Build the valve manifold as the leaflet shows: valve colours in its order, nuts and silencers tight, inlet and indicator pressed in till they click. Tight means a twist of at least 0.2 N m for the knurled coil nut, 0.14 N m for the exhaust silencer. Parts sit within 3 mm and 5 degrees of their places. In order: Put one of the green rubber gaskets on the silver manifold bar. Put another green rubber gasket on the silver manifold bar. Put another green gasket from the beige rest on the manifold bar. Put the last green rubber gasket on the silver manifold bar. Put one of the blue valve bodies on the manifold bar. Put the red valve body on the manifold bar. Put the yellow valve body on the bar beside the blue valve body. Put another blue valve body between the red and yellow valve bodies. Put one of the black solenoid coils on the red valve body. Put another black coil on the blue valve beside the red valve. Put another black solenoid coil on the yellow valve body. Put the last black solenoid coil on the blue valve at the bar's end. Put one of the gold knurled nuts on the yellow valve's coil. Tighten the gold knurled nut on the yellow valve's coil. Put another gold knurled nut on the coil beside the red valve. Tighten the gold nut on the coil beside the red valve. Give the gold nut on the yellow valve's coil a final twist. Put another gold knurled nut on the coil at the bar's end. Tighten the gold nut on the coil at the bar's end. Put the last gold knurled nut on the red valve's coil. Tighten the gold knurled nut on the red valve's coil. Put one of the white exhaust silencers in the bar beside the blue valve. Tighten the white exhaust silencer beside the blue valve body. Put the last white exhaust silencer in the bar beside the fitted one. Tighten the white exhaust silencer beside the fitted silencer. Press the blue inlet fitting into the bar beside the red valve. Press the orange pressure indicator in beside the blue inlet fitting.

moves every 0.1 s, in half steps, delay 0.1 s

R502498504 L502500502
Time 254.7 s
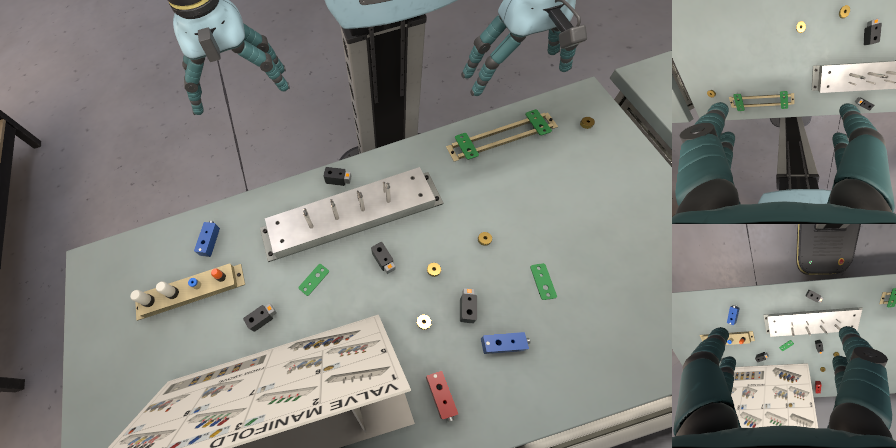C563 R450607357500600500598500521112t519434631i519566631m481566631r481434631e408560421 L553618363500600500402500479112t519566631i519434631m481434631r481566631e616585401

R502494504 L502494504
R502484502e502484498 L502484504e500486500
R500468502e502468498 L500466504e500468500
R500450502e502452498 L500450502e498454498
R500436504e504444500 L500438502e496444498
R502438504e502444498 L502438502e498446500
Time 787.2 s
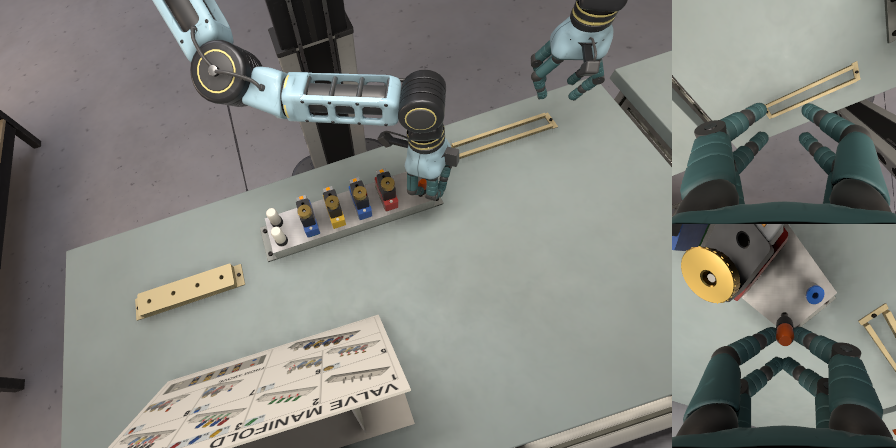C563 R524672346513599493548500588012t519487631i519515631m481504628r481493629e443612369 L583651381500600500402500518035t518526631i519474631m481474631r481526631e597576455

hold
R496500502i499479491
Ri499479491
Ri499479491
Ri499479490
Ri499479490
Ri499479490
R496498502i499479491
R494500502500500498500i499479491
R494502502502500498500i499479490
R494508502i499479490
R496510502i499479490
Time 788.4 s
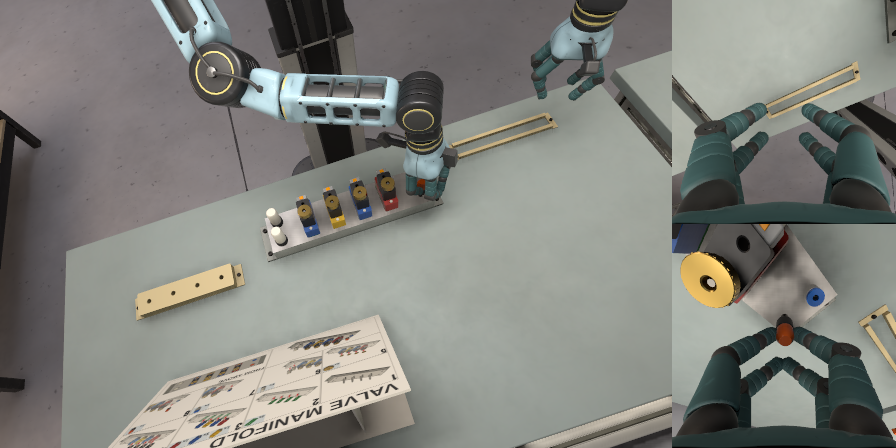C563 R524672346514599493548499588012t519487631i519515631m481504628r481493629e442612369 L583651381500600500402500518035t518526631i519474631m481474631r481526631e597576455

R496514502i498479490
R498512502i498479490
R498512500i498479490
R498512500i498479490
R496512502i498479490
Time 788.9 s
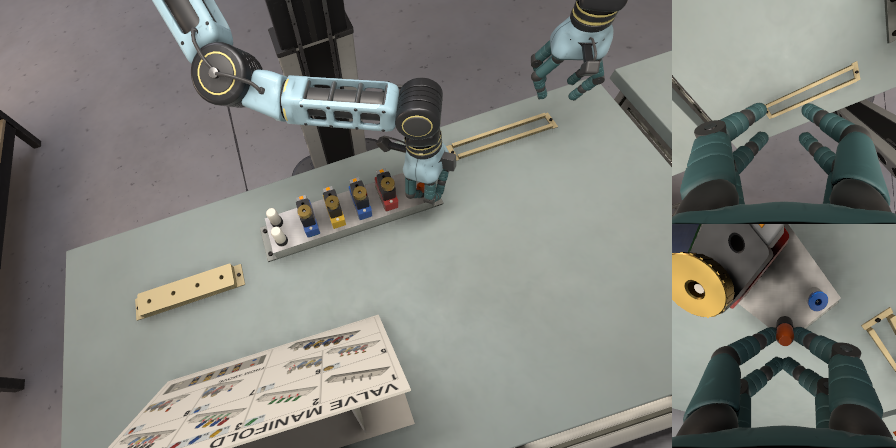C563 R524675346514599494548499588012t519487631i519515631m481504628r481493629e442613370 L583651381500600500402500518035t518526631i519474631m481474631r481526631e597576455

R496512502i498479490
R496508502i498479491
Ri498479491
Ri498479491
R498498500i498479491
Ri498479491
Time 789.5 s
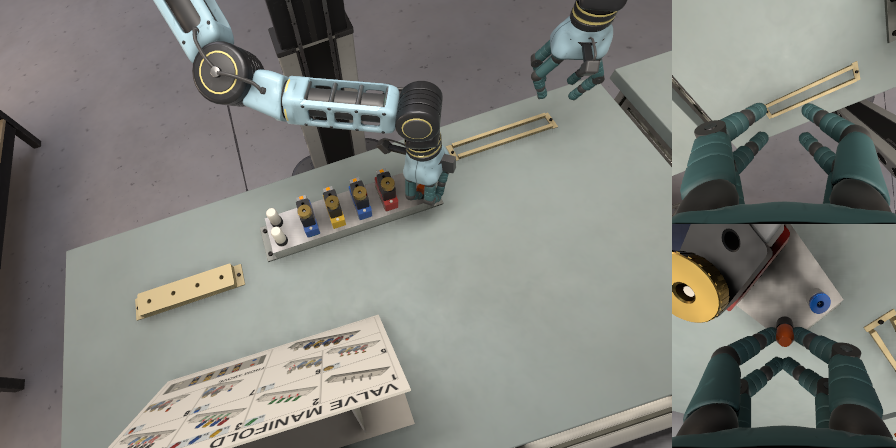C563 R524677346513599494548499588012t519487631i519515631m481504628r481493629e443613370 L583651381500600500402500518035t518526631i519474631m481474631r481526631e597576454

Ri498479491
R496500502i498479490
Ri498479490
Ri498479490
Rt500509497i499485494m500492496r500508496
R496498502t500503499i500496499m500498499r500502499
R496494502t500499500i500501500m500501500r500499500
R496480504500500502500t500497500i500503500m500503500r500497500
R494458510500500504500t500495499i500505499m500507500r500494500
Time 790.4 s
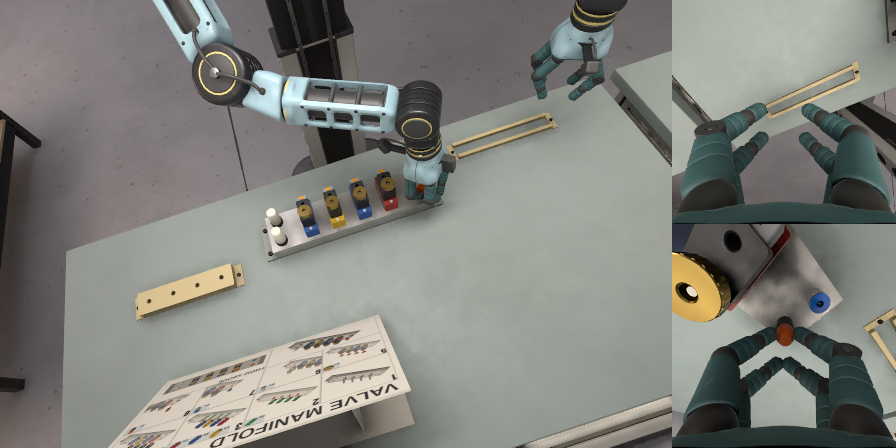C563 R524676346513599494548499588015t519486631i519517632m481506629r481491629e442613370 L583651381500600500402500518035t518526631i519474631m481474631r481526631e597576454

R493420522502500508500t500490499i500509499m500514501r500489501
R489388533507500512500t500493500i500505500m500514502r500489502
R488368539509500516500i500502500m500511502
R488366541509500518500r500495501
R490386534507500516500
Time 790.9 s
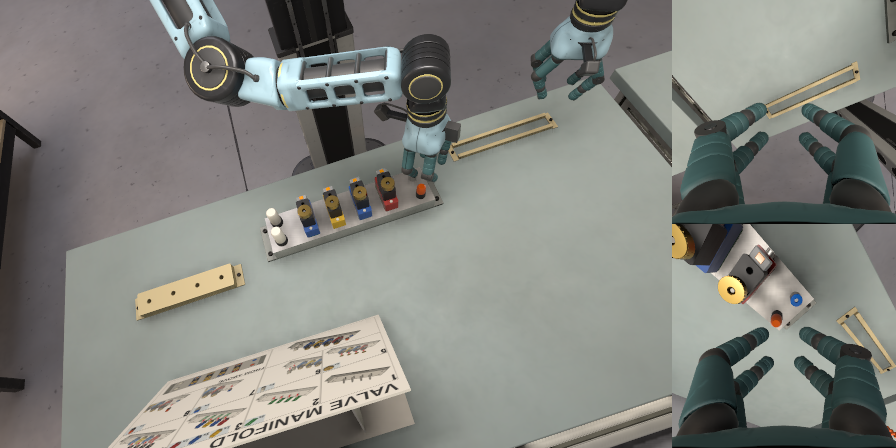C563 R522657352507600497548500588031t519477631i519524631m481521630r481480631e442609367 L583651381500600500402500518035t518526631i519474631m481474631r481526631e597576455

R491414528507500512500
R493450518m500501500
hold
hold
hold
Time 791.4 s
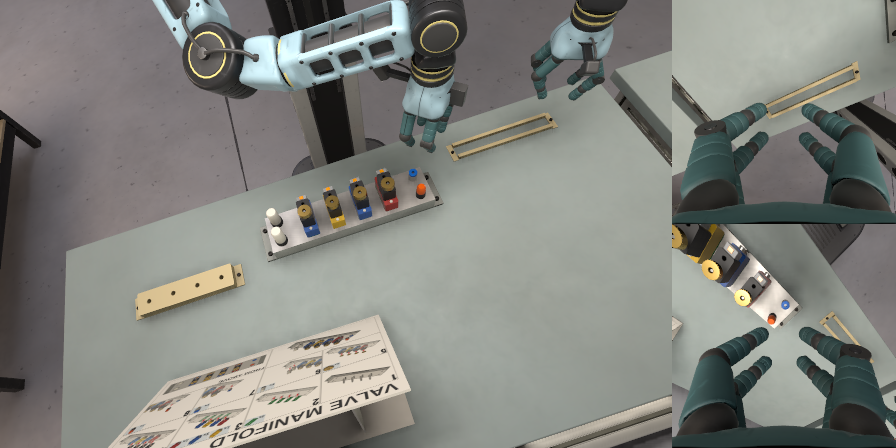C563 R521643356501600500548500588031t519477631i519524631m481523631r481478631e445602365 L583651381500600500402500518035t518526631i519474631m481474631r481526631e597576454

hold
hold
hold
hold
hold
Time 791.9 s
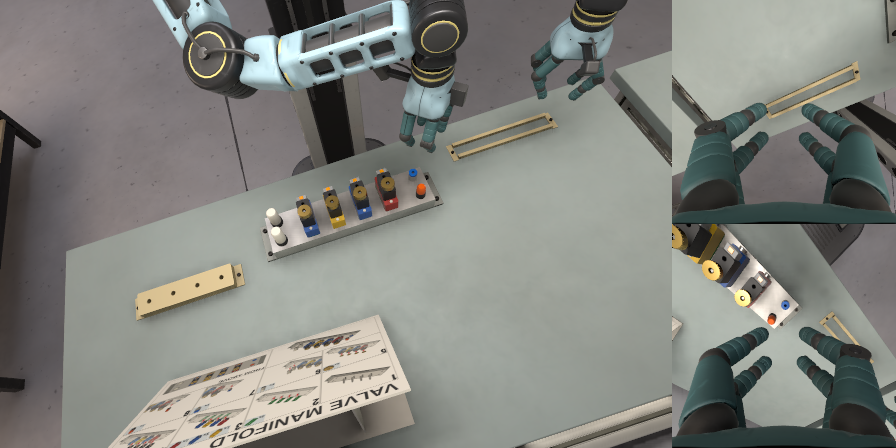C563 R521643356500600500548500588031t519477631i519524631m481523631r481478631e446602365 L583651381500600500402500518035t518526631i519474631m481474631r481526631e597576455

hold
hold
hold
hold
hold
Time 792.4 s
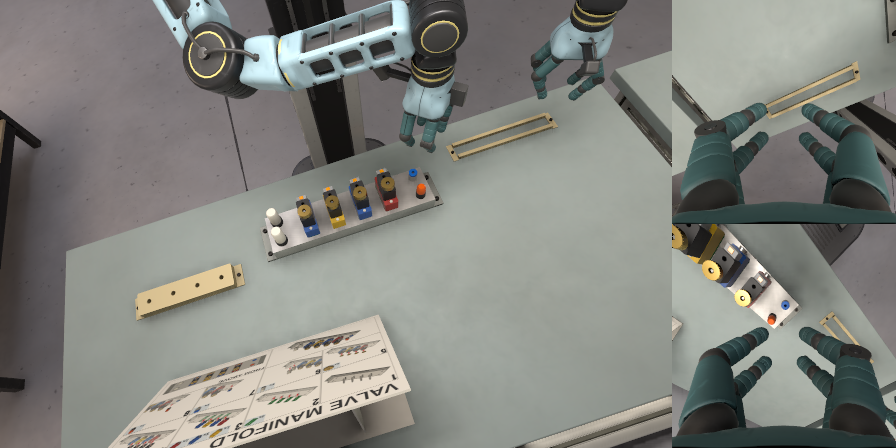C563 R521643356500600500548500588031t519477631i519524631m481523631r481478631e446602365 L583651381500600500402500518035t518526631i519474631m481474631r481526631e597576455

done
